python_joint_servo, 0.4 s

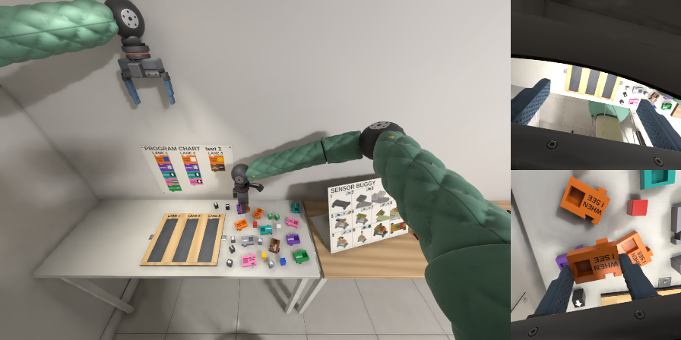R joints 88 18 -115 98 -95 65 -16, 701 63 77, -3 -1 -100, -99 -11 3, 57. L joints 121 55 -104 100 109 -98 44, 756 352 575, 0 0 -100, 0 -100 0, 110. Torso joints 750. Camera 152 5 760, 77 0 -63, 0 -100 0
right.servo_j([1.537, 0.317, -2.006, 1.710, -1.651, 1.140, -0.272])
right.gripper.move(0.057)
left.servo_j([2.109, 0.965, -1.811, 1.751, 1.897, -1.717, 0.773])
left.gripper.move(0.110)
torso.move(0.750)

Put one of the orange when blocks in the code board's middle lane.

right.servo_j([1.490, 0.135, -1.950, 1.605, -1.642, 1.158, 0.609])
right.gripper.move(0.047)
left.servo_j([2.110, 0.963, -1.811, 1.751, 1.898, -1.717, 0.775])
